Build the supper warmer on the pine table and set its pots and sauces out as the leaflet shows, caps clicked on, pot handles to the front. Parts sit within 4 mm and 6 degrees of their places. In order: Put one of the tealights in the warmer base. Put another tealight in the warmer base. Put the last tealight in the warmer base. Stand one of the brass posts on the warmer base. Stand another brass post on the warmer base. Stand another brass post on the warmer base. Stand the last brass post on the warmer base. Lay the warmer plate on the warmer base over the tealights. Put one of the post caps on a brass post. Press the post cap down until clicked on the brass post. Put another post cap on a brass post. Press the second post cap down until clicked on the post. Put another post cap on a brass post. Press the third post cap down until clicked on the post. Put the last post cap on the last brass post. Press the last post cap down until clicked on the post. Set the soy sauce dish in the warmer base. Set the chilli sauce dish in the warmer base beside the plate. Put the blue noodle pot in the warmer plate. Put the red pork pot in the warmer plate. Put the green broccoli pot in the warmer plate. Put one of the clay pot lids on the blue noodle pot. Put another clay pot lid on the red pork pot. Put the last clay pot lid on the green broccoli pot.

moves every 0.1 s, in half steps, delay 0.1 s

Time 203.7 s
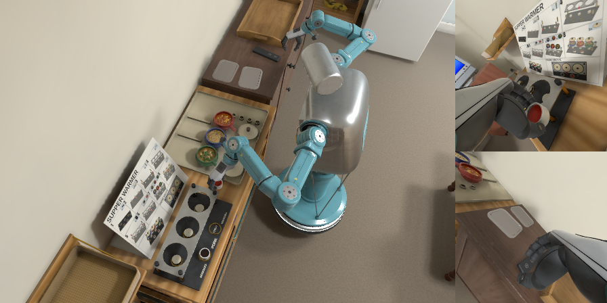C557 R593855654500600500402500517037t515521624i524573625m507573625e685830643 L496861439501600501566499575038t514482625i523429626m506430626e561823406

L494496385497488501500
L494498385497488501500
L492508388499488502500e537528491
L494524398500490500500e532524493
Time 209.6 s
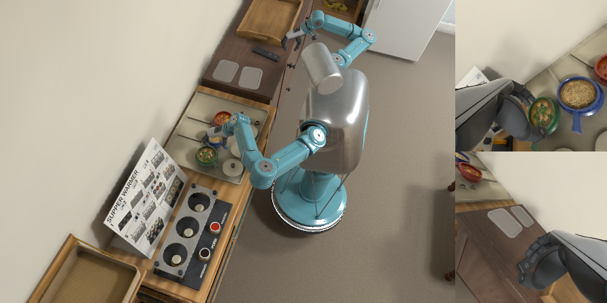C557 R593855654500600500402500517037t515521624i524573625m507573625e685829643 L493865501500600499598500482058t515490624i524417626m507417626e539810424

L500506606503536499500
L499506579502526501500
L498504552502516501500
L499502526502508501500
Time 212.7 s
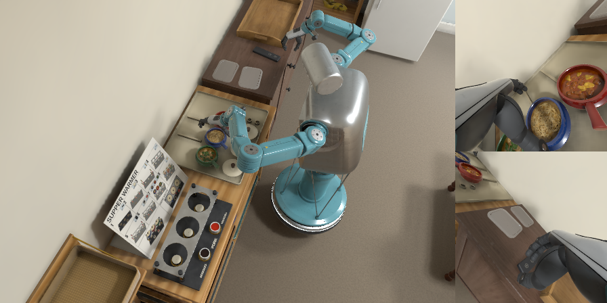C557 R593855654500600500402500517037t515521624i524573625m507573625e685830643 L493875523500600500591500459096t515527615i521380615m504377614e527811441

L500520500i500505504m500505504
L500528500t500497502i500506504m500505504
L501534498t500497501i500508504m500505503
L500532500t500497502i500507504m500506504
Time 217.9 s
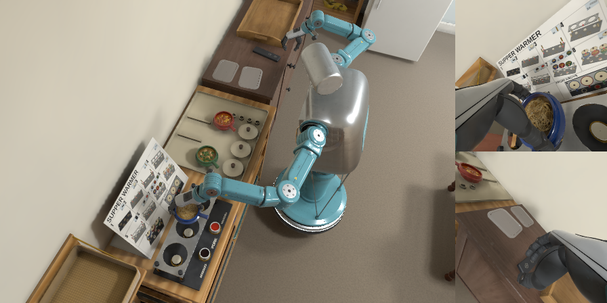C557 R593855654500600500402500517037t515521624i524573625m507573625e685830643 L466850405500600501599500514094t514511623i521402626m504402625e559821407

hold
L500498500
hold
hold
B500504500
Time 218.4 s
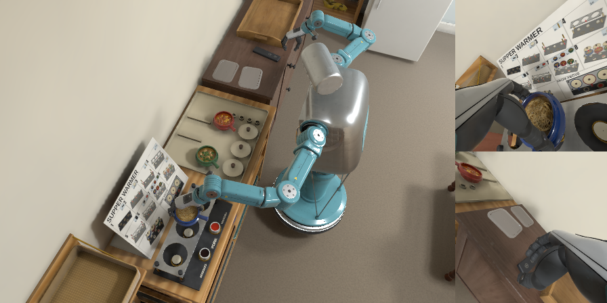C557 R593855654500600500402500517037t515521624i524573625m507573625e685830643 L465852404500600500599500515094t515511623i521402626m504402625e559821407

B499515500
B499530500
B499544501
B498553501
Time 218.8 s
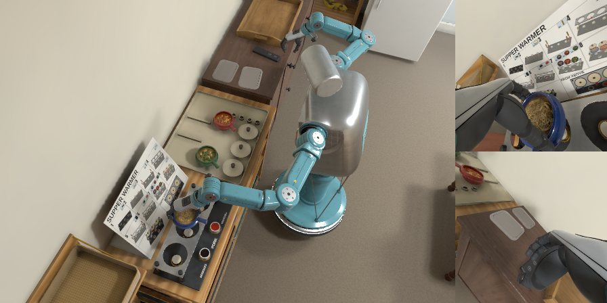C557 R592855649500600500402500517037t515521624i524573625m507573625e683830637 L464851399500600500599500515094t515511623i521402626m504402625e558821401

B498556500
B498553500
B498544500
B499531500
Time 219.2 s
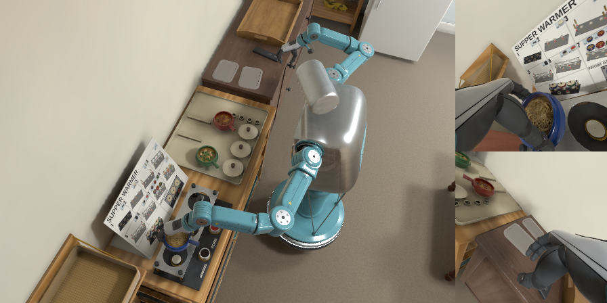C557 R584855625500600500401500517037t515521624i524573625m507573625e676830614 L457852375500600500599500515094t515511624i521402626m504402625e551821378

B500515500
hold
hold
hold
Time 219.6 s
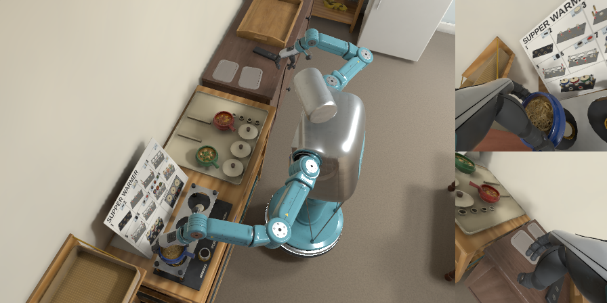C557 R581855617500600501401500517037t515521624i524573625m507573625e673830606 L454852367500600500599500515094t515511624i521402626m504402625e548821370

hold
hold
hold
L501504503
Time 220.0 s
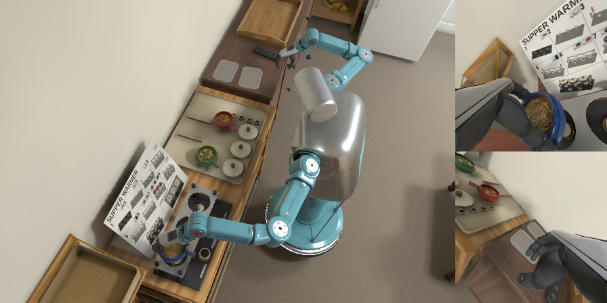C557 R582855618500600500401500517037t515521624i524573625m507573625e673830607 L454852368500600500599500515094t515511624i521402626m504402625e548821370

L503514503
L503526503
L501532503
L501530503
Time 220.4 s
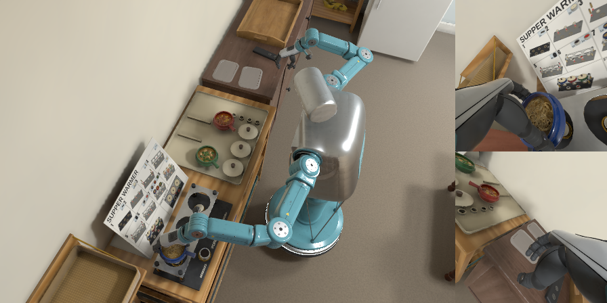C557 R582855618500600500401500517037t515521624i524573625m507573625e673830607 L454856368500600500599500515094t515511624i521402626m504402625e549822370

L500522500
L500510500
hold
hold
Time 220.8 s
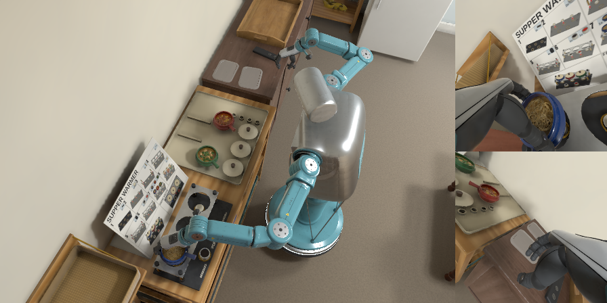C557 R582855618500600500401500517037t515521624i524573625m507573625e673830606 L454860368500600500599500515094t515511624i521402626m504402625e550823369

L502496501
hold
L501498503496502498500t501470504i498518502m501515500
L500498504491502496500
L500502504489502495500
L499506502
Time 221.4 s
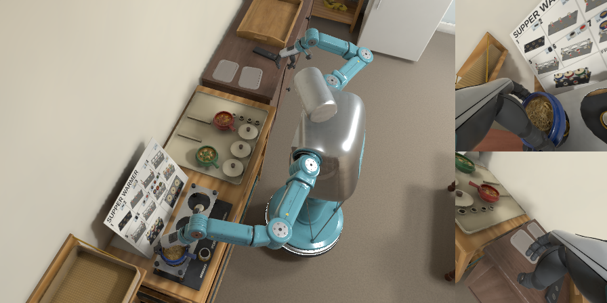C557 R582855618500600500401500517037t515521624i524573625m507573625e673830606 L455860369502600496599499515094t516511624i521402626m504403625e549823369

L500510500
L500510500
L502510501
L502508501t499470504
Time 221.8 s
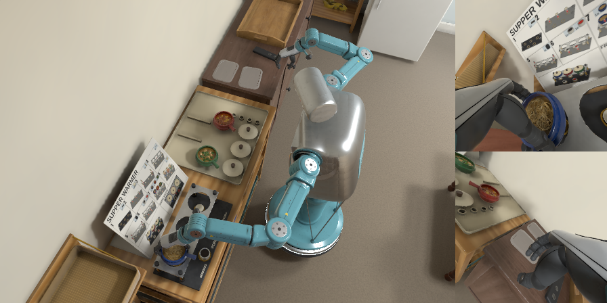C557 R582855618500600500401500517037t515521624i524573625m507573625e673830606 L454863369502600495599499514094t516511624i521402626m504403625e549823370

L500508500
L500508500
L500510500
L502510501
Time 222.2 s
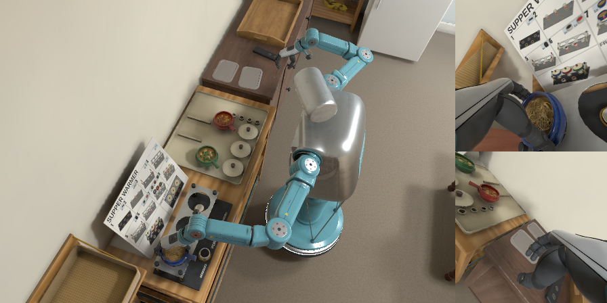C557 R582855618500600500401500517037t515521624i524573625m507573625e673830606 L454865369502600495599498514094t516511624i521402626m504403625e549823369

L502510501
L500508500t498471504
L500508500
L500508500
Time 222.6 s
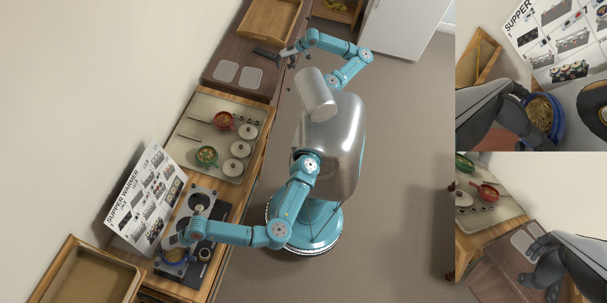C557 R582855618500600500401500517037t515521624i524573625m507573625e673830606 L455868369502600495599498514094t515511624i521402626m504403625e550824369

L500508500
L500510500
L502510501
L502510501
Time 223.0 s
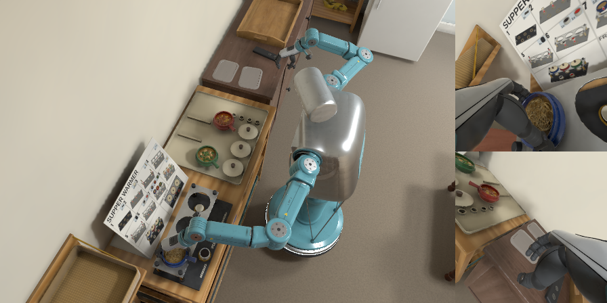C557 R582855618500600500401500517037t515521624i524573625m507573625e673830606 L454870369502600495599498514094t515511624i521402626m504402625e550824369

L500506500
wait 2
L500502500t499486503i499509501m501508500
L500500500t501500500i500500501m500500501
Lt500501500i500499500m500499500
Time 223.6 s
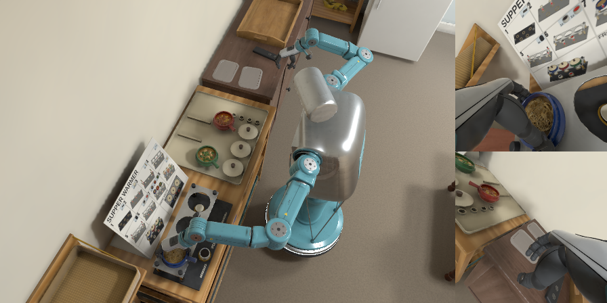C557 R582855618500600500401500517037t515521624i524573625m507573625e673830606 L455871369502600495599498514094t515511623i521402626m504403625e550824369

L502498501t500501499i500498500m500498500
L500496500t500502499m500498500
L500494500t500501499i500498500m500497500
L500488500t500509495i500489495m500487497
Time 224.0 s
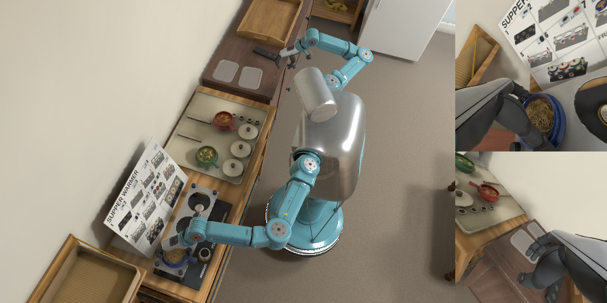C557 R582855618500600500401500517037t515521624i524573625m507573625e673830606 L454871369502600495599499514096t515515622i521400626m504401626e550824369

L502480501t500513492i500481490m500484493
L500474500t501516490i500480488m500483491
L501470503t503511492i500485490m500487492
L506472520500502500500t500505497m500491494
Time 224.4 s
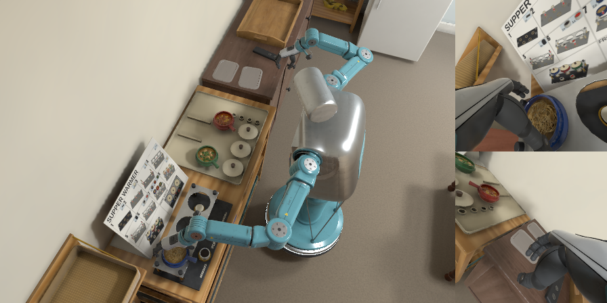C557 R582855618500600500401500517037t515521624i524573625m507573625e673830606 L455868369502600495599499514096t515524616i521387620m504388621e550824369

L514476546500504500500t502500500i500497498
L521488578500508500500t498499501
L528500606500510500500t499499500m500499499
L534508622500512500500
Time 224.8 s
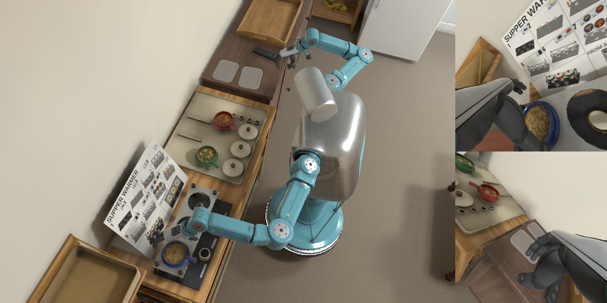C557 R582855618500600500401500517037t515521624i524573625m507573625e673830606 L457862378502600495599499511096t517531612i521376612m504376614e551824369

L536510627503512499500
L537510630503512499500
L536510631503512499500
L536510631503512499500
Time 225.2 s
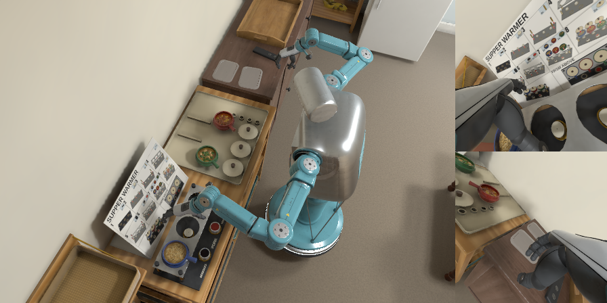C557 R582855618500600500401500517037t515521624i524573625m507573625e673830607 L464864404501600495600499503096t515530612i521376613m504376614e550824369

L536510631503512499500e455482526
L536510631503512499500e447476533
L536508631503512499500e438474544
L537510630501512498500e434474551
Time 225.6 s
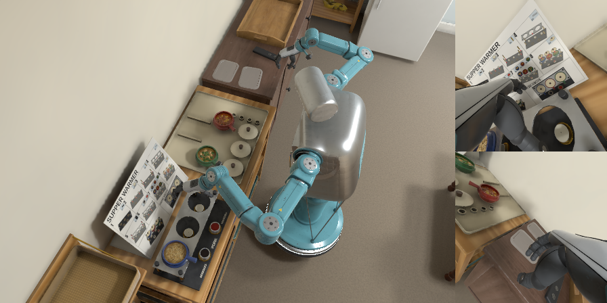C557 R582855618500600500401500517037t515521624i524573625m507573625e674829606 L471866432501600496600499494096t515530612i521376613m504376614e541820374

L534508630502512501500
L537508630502512501500
L539510630503512499500
L536510631503512499500e434478595
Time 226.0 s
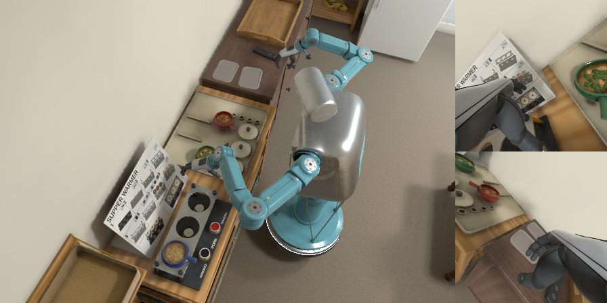C557 R582855618500600500401500517037t515521624i524573625m507573625e673830607 L479868459500600496599499486096t515530612i521376613m504376614e526815387

L536508631503512499500
L537508630502512501500
L537510630502512501500
L536510631503512499500e465498623
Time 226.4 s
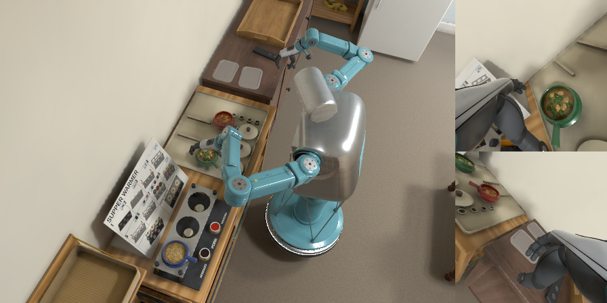C557 R582855618500600500401500517037t515521624i524573625m507573625e673829607 L486870486500600497598499478096t515530612i521376613m504376614e513812409

L536510631503512499500e476496623
L536508631502514501500e488496622
L537508630502514501500e498506624
L537508630504512502500e506512620
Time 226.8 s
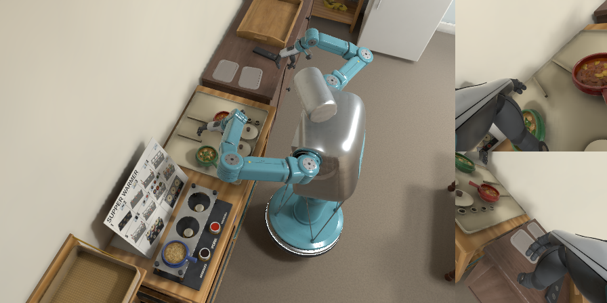C557 R582855618500600500401500517037t515521624i524573625m507573625e673830607 L493872510500600498596499471096t515530612i521376613m504376614e508812435

L534508626504512502500e515514615
L529508613502510501500e522512600
L526506596502508501500e525512584
L518504570504506502500e521508560
